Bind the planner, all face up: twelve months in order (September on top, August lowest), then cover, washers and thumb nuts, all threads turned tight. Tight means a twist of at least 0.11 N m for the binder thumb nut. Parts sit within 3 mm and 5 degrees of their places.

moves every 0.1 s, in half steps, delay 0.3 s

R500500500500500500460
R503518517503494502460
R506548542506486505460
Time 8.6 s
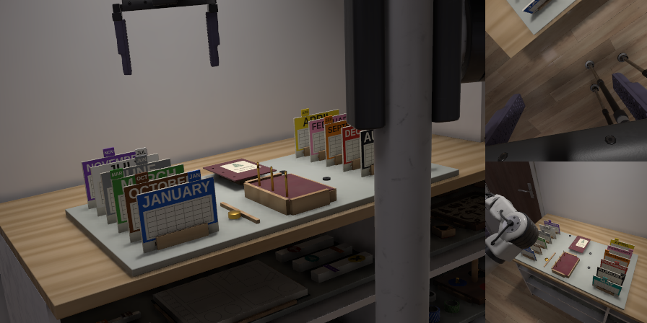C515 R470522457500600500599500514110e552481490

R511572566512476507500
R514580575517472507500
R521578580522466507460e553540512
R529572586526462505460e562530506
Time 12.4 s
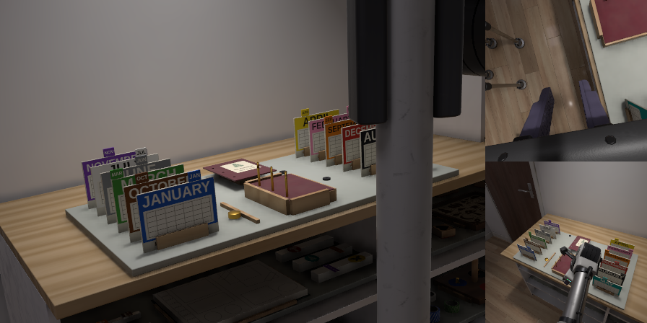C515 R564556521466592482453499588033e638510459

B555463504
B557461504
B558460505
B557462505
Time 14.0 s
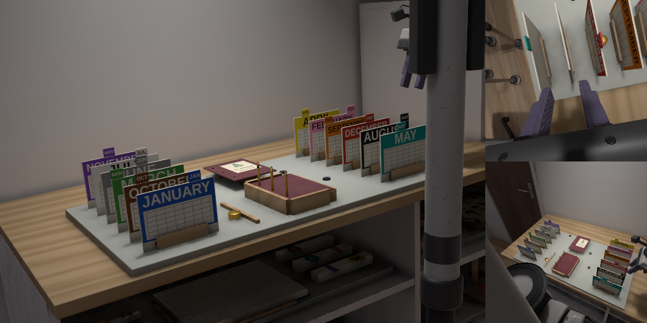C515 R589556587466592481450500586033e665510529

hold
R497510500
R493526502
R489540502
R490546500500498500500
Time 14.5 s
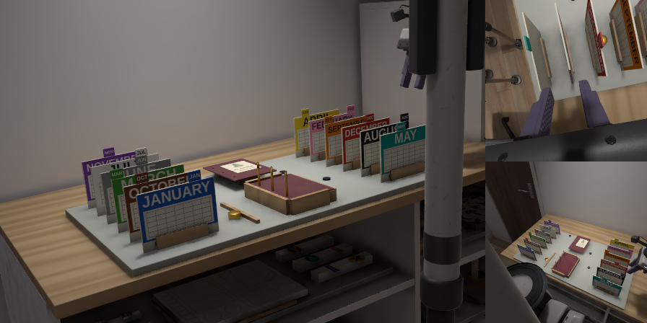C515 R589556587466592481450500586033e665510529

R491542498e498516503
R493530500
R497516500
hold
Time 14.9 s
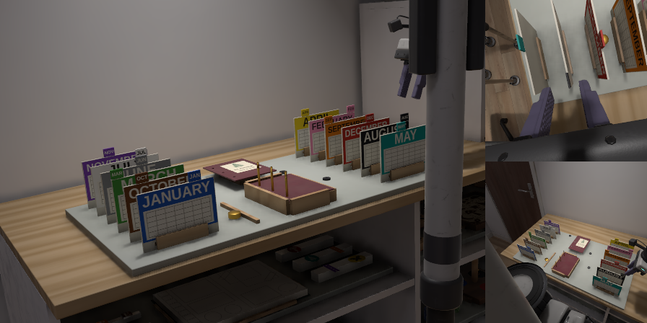C515 R587563587466592480449500586033e665514530

hold
hold
hold
hold
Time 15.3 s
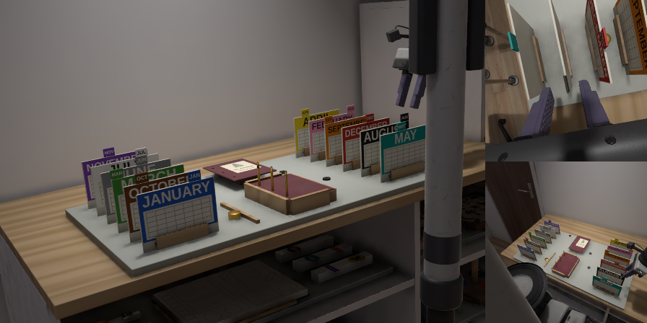C515 R587567588466592480449500586033e664515530

hold
hold
hold
R500504500
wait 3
R494516495501500498497
R489534492
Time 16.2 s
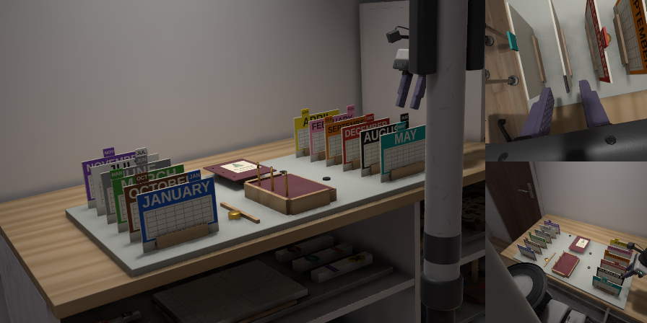C515 R587568588466592480449500586033e664516530

R483550490
R483552490e496524502
R483546490e496518502
R487534491e500512500
R492520497
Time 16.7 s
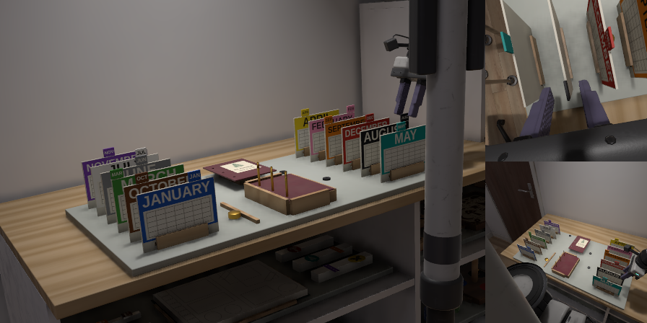C515 R585574586467592481449500586033e664519530

hold
hold
hold
hold
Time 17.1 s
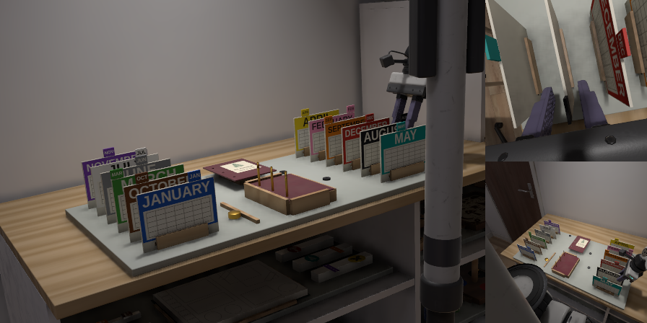C515 R582581585467592481449500586030e663522531

R500506500500500500470
hold
hold
hold
hold
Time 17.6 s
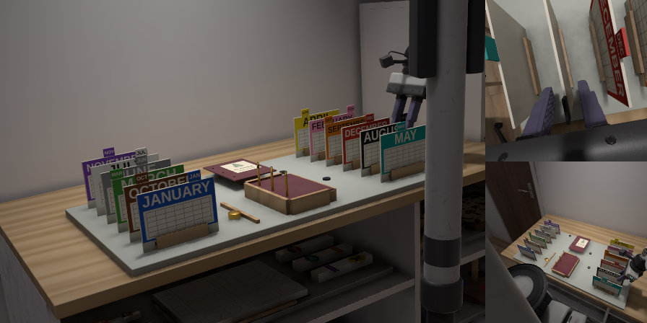C515 R582581585467592481449499586030e663522531

hold
hold
hold
hold
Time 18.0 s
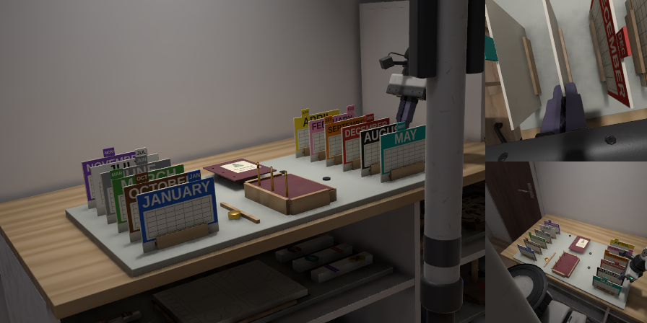C515 R582582585467592481449499586003e663522531

R500498500
R500496500
R500494500
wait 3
R500478500
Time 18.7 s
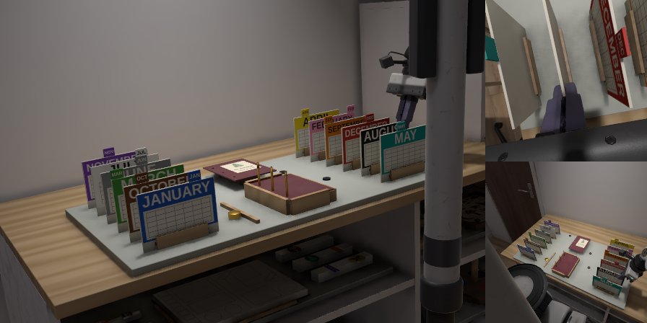C515 R582581585467592481449499586003e663522531

R498454499
R498428496497504500500e504462498
R493416492493508502500e502460501
R488416486484514505500e499464502
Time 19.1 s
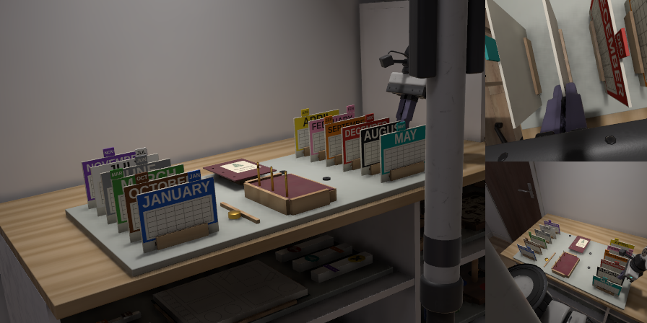C515 R582580585467592481449499586003e663521531

R480428480475520507500e496476505
R475442474471524509500e496486505
R469448472471526509500e500492500
R465458467470526507500e501496498
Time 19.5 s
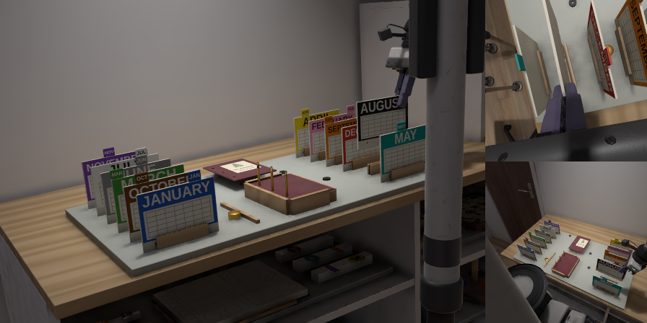C515 R581564583464591478454503589003e664514531

R462462464470526507500e501500498
R458468462470526510500e504502495
R455476460470528510500
R455484457470526507500
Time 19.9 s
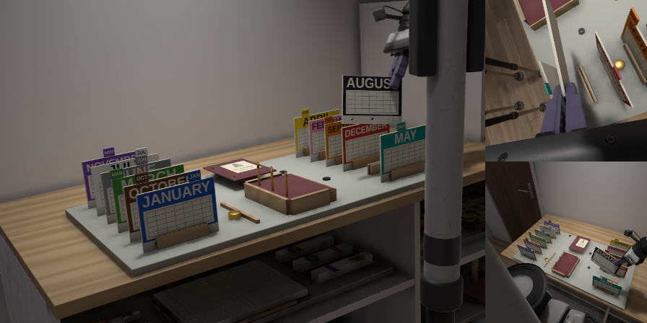C515 R575553577455583468469519593003e663512531

R454488458470526507500
R454492458471526509500e509514487
R454496458471526509500e508514489
R454502458471526509500e511518486
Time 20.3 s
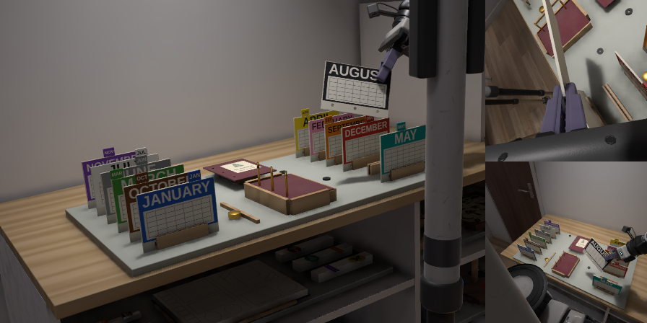C515 R566548569444573461485538591003e664513530

R452506460470526510500e512524484
R454508461471526509500e510526483
R456510462471526509500e509528484
R456514462471526509500e510528483
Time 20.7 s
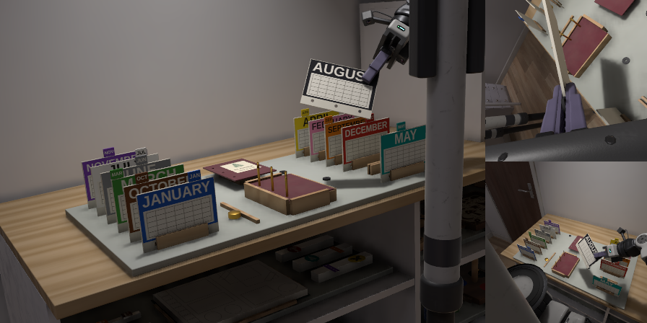C515 R557547561433561458499555583003e666516528

R456518462471528509500
R459518465471526509500
R459522465471526509500
R459524468471526509500
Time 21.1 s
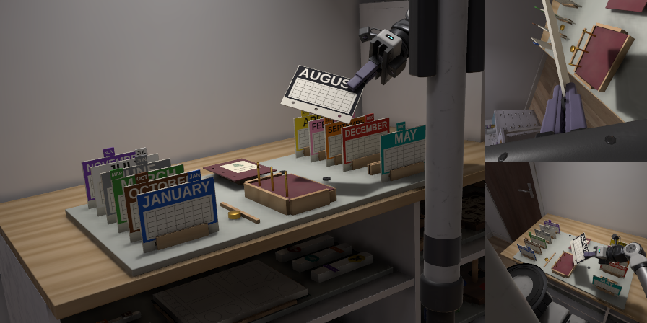C515 R547550553422549460509571569003e667521525

R461526469470526507500e505522486
R464530471470526507500
R465532469472526507500
R466534472472526507500
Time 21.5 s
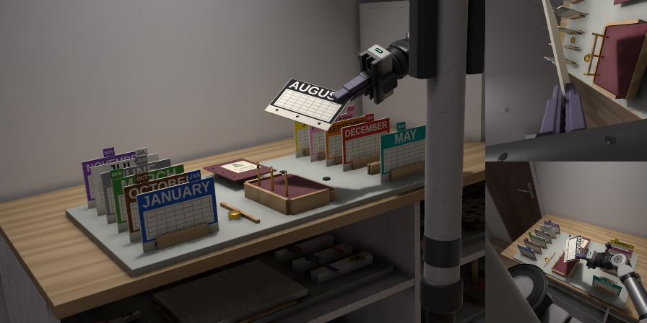C515 R539554546413536467516585551003e669528522

R467538473472526507500
R471546476475524507500
R474552478479520505500
R482550484488512503500
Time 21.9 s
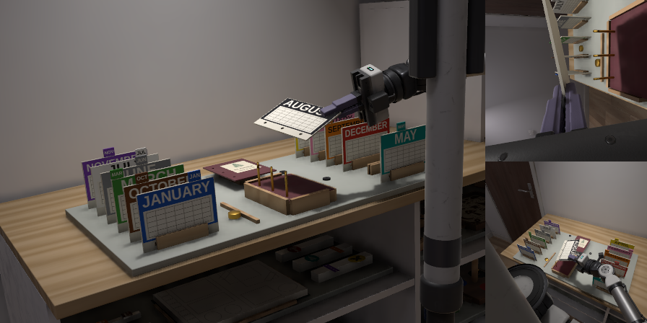C515 R532561540406526477519594529003e669533519

R490544490493504502500
R497526498
R500510500
R500500500501500498500
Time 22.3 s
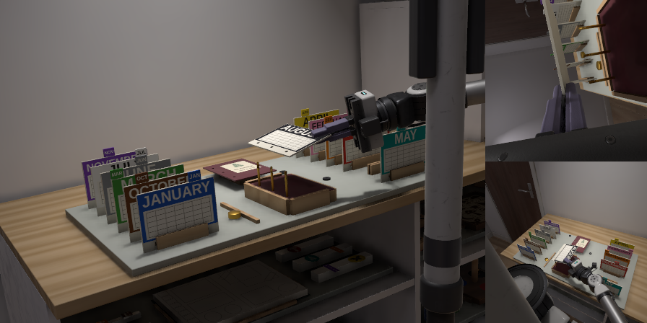C515 R526570536403519487518598512003e668542517

hold
hold
hold
hold
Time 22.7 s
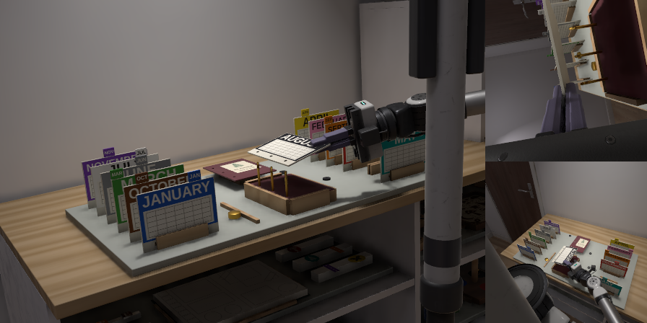C515 R526574535403519487518598511003e667545516

R500508500499500502500e498506499
R499514502
R497518500499500502500
R496518502499500502500
R499520502
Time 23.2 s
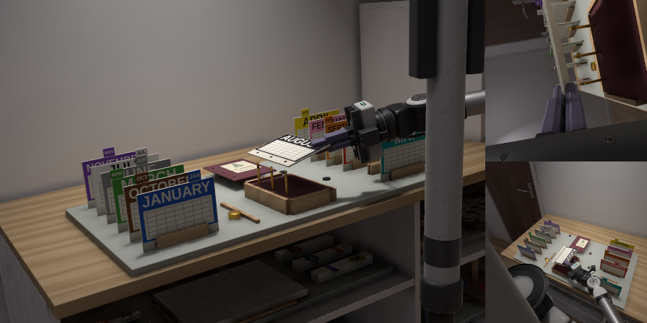C515 R526575535403519487518598511003e667545517

R500520500
R500524500
R500528500
R500536500
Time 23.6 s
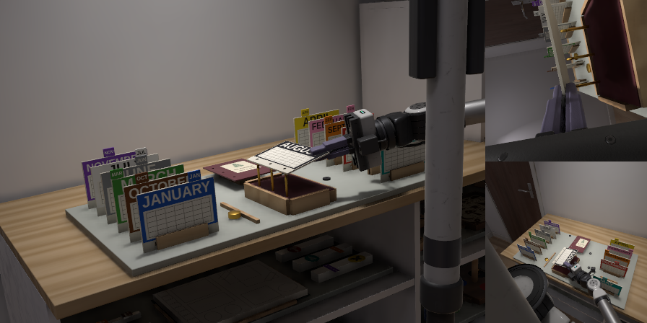C515 R525578536402518487517598510003e666549516

R498542499
R500542500
R500534500500498500500
R498520499
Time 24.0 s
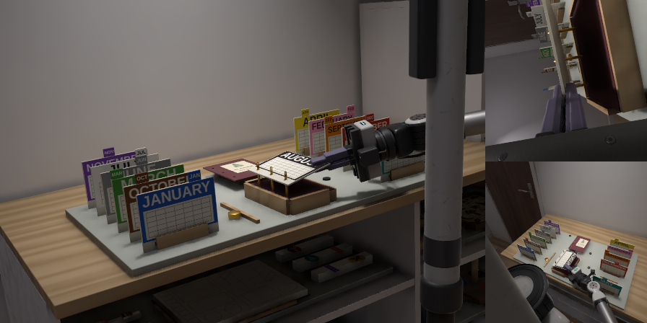C515 R525585536402518487517598510003e665553513

hold
hold
hold
hold
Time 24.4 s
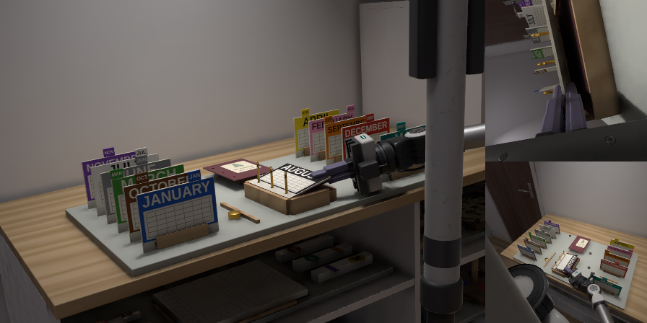C515 R525591536402518487516598510003e663558511

R500500500500500500510
hold
hold
hold
R500500500
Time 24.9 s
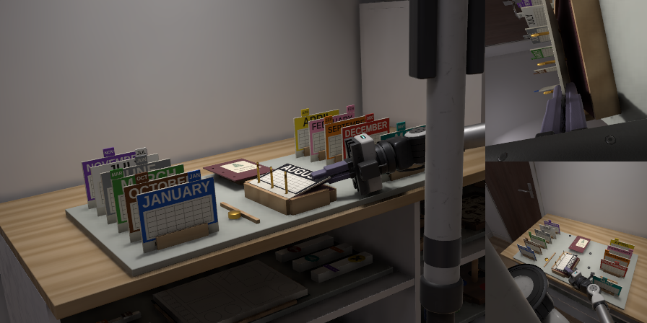C515 R525591536402518487517598510003e664558511

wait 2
R522496497e513488482
R544494495e526482462
R559490494e532478447
R558490493e530480445
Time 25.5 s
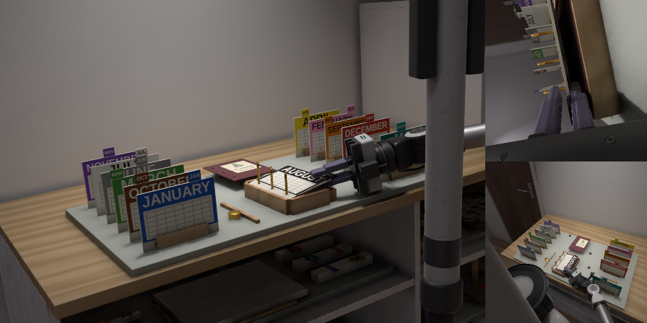C515 R525591536403518487517598510013e664558511

R546484494
R534476495502498501500
R521458498506494499500
R512440501510490497520
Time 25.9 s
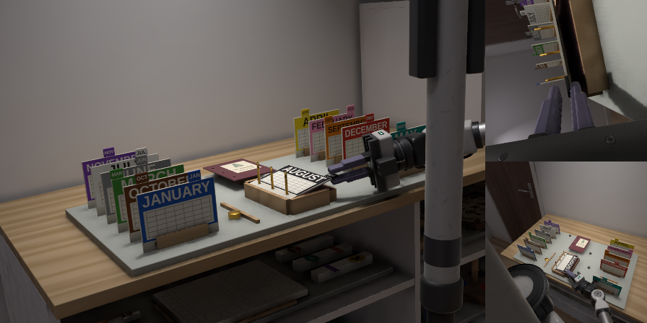C515 R535589535402518487517598511013e669554502

R493428502518484496500e506444549
R479424505525478493500
R466430509529474494500
R459436512529474494500
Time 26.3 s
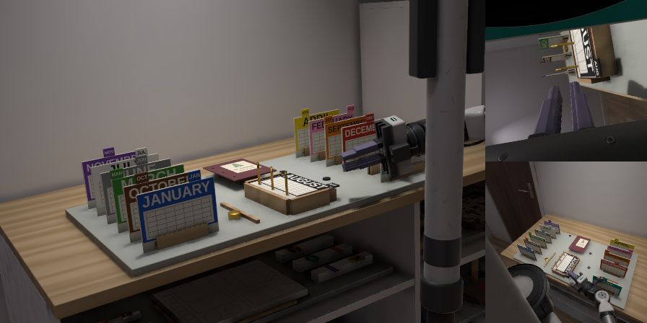C515 R541581534403519484517597515013e673547500

R451444513529474494500
R446450512530474493500
R441458513530476493500e441440601
R435462514530476493500e433438597
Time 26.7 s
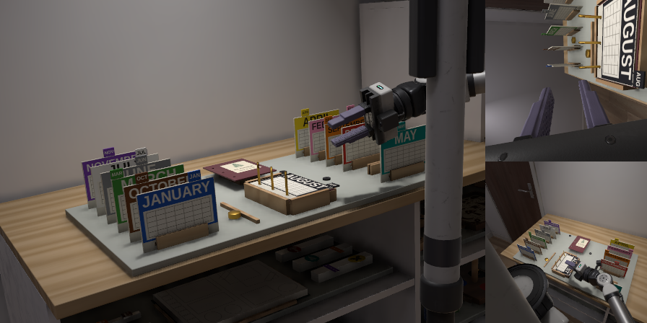C515 R535567535408528473517592535033e670536516

R431468516529476494500e425444591
R431472516529474494500e418448584
R430478518530474493500
R430482518529476491500
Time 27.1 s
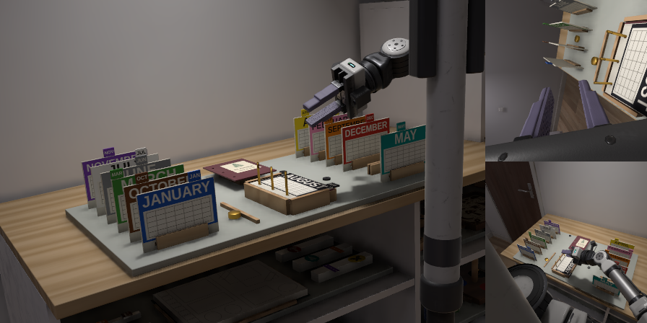C515 R523557538416540464514581557033e659524536

R427486518529476491500
R426490520530476493500e402454552
R426494520530474493500e397458546
R426498520530474493500e397464538
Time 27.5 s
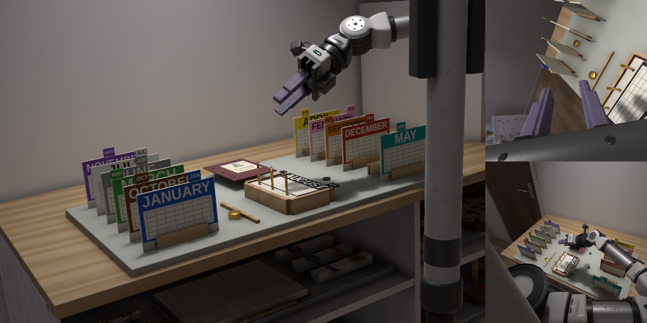C515 R508553541425552459505567574033e641514552

R426500520530474493500e395470532
R425504521530476493500e393468523
R425508521529476491500e394470516
R425510521529476491500e393476511
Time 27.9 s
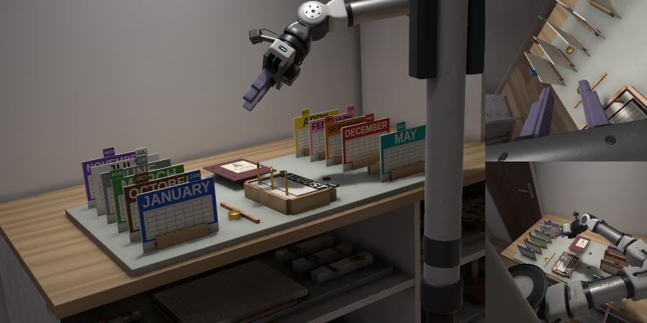C515 R493551545436564458494550586033e620506562

R426512523530474493500e395480505
R426516523530474493500e394486499
R426518523530474493500e396488493
R426522523530474493500e395492487
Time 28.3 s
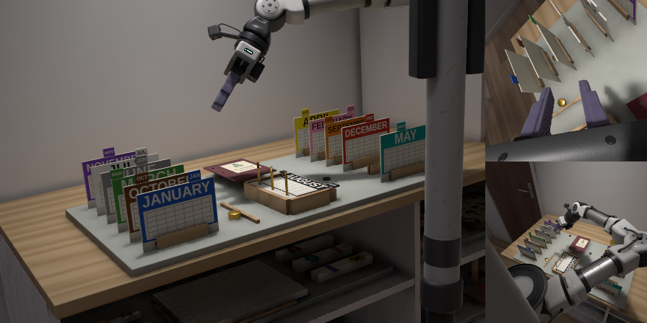C515 R478552549447576462480533592033e598501565

R429528522530476493500e399498482
R429532522529476491500e401504476
R431540519525480493500e405510474
R434544516521484495500
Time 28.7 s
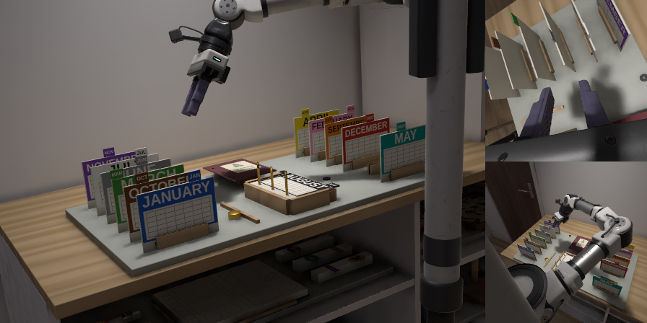C515 R463556553458585469464515592033e577499564

R453546510514490498500
R471540506
R488524503
hold
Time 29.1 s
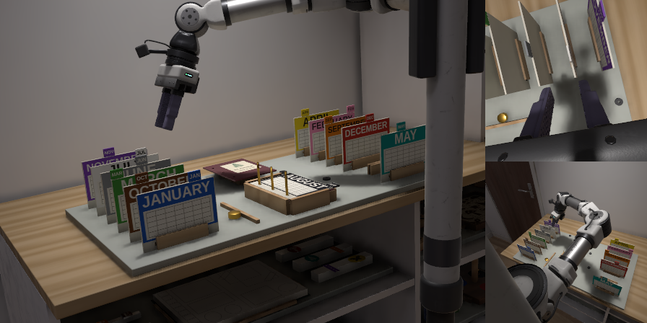C515 R448563557466592479451502587033e558501559

R500500500
hold
hold
hold
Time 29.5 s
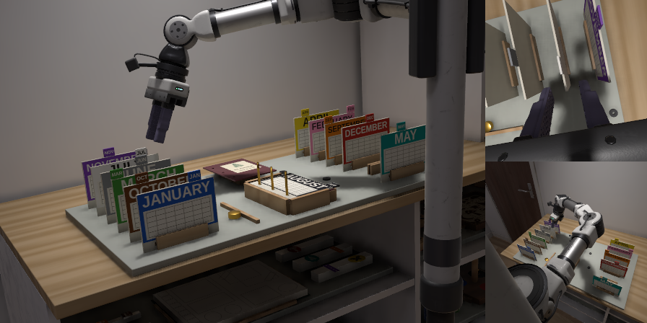C515 R444568557466592481449499586033e553504557

hold
R495508496500500500497
R492520491
R485538487498498499500
R482550487e477524491
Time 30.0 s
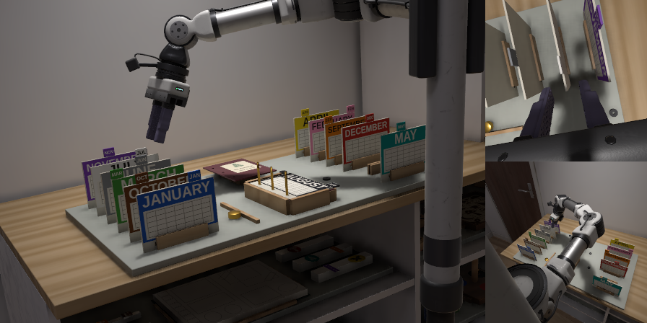C515 R445568557466592481449499586033e553504557

R482550487
R484540491
R492522494
hold
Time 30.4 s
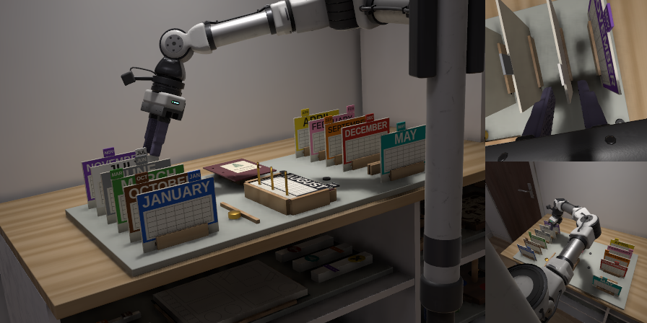C515 R441576555467592480448500586030e550508556

R500500500
hold
hold
R500500500500500500470
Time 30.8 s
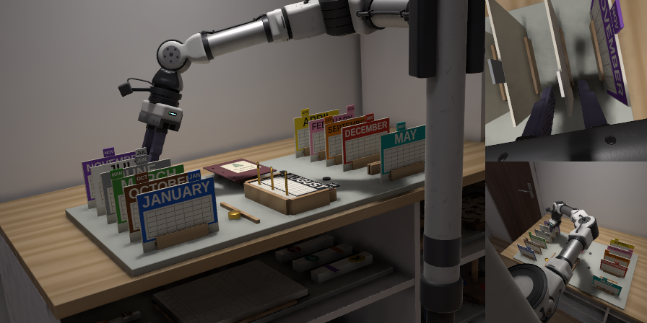C515 R440580554467592480448500586030e548511555

hold
hold
hold
hold
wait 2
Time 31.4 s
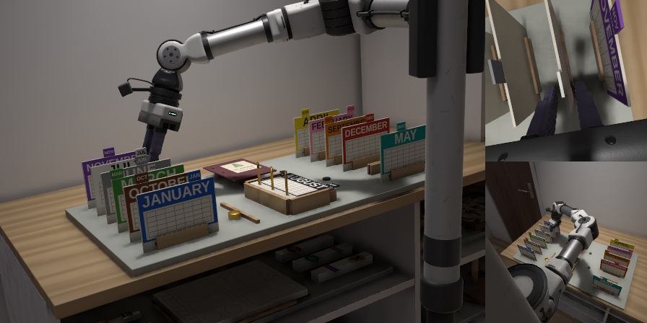C515 R440580554467592480448500586016e548511555

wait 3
R500478500
R502452501
R508426503497502500500e515460503
R518418506493506502500e527458510
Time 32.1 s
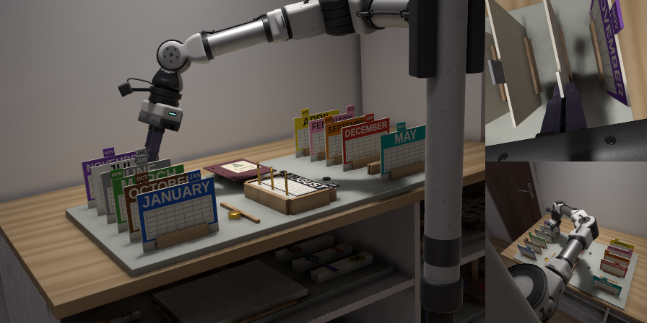C515 R440580554467592480449500586002e548511555

R529416504485514504500e547462517
R537422500476520505500e561474522
R544432498471526506500e571482525
R548444496470526507500e578490525
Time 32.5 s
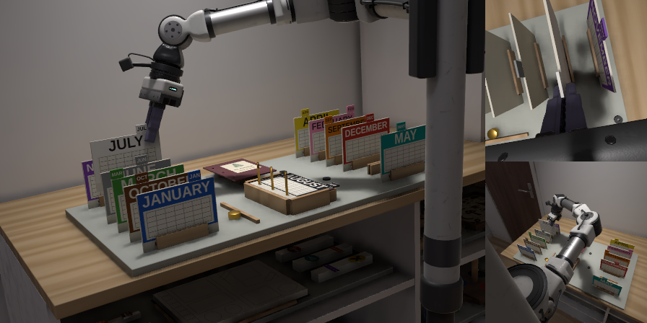C515 R442566554465591478451502587002e550504556

R553452492468526509500e585498526
R559460491468526509500e592502523
R563468489470526507500e596504518
R564476487470526507500e597510514
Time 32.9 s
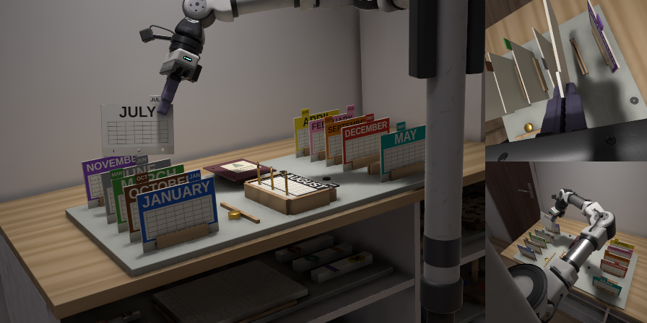C515 R451553554457584468466517593002e564500561

R565484486468526509500e597516510
R567490487468526509500
R568496485470526507500
R566502484470526507500
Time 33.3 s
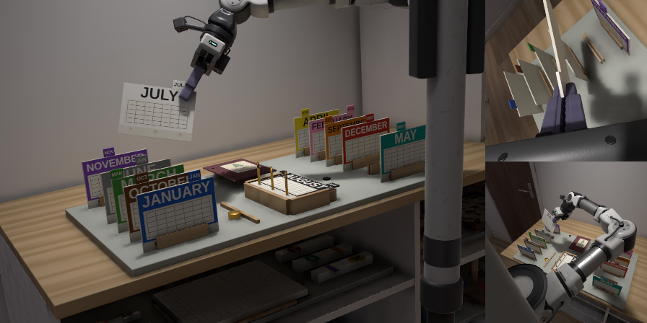C515 R464546552445574461482536592002e583500565

R566506484470526507500
R566510484468526509500e597536482
R565514483468526509500e597534477
R565518483470526507500
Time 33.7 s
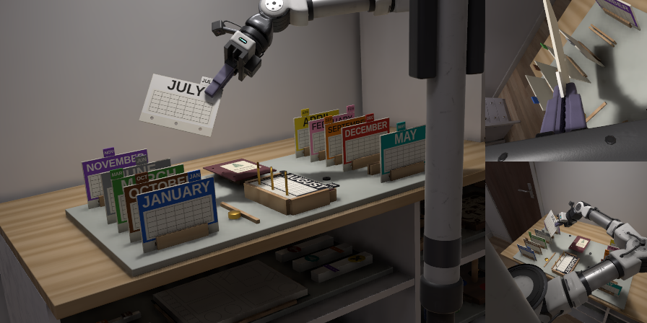C515 R478546549434562458497554584002e604505565

R563520482470526507500
R562524483470526507500
R561524485470526507500
R559528484470526507500e582544449
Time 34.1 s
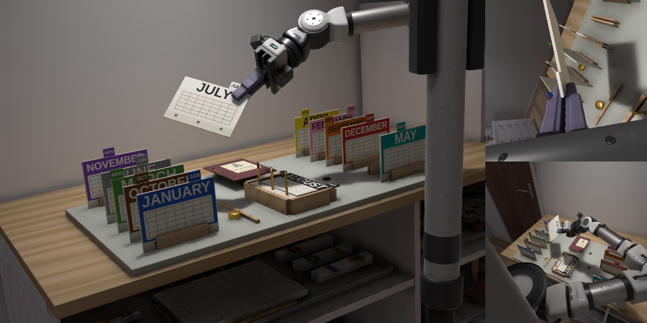C515 R491549546423549459508571570002e623512561

R557530483470526507500e576546444
R557532483470526507500e573550437
R556532484471526509500e569554429
R555538483471526509500e566554424
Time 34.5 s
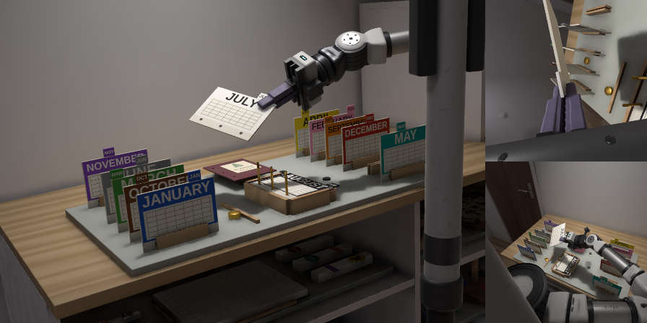C515 R503554543413537466515584551002e641522552

R553540485470524507500
R553542485471524506500
R552546484475522507500
R547552483481516506500
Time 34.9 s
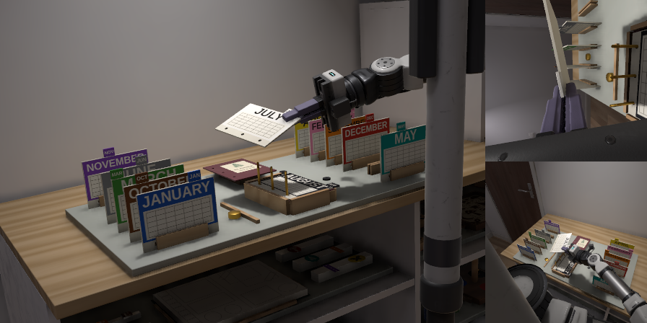C515 R515562540406525476518594530002e655532538

R535550486489510502500
R519542491
R508524496498500499500
R503510500
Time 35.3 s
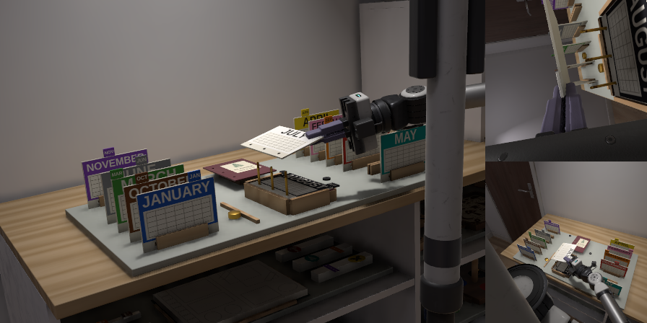C515 R525571537403518486516598511002e666544519

hold
hold
hold
hold
